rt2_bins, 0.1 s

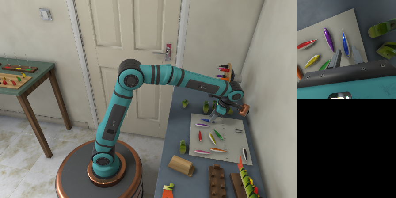R 689 226 42, -33 2 -94, 7 100 0, 34. Base. Camera 518 -733 875, -18 77 -61, 97 22 0

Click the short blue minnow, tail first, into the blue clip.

0 128 128 125 128 128 128 176 128 128 128
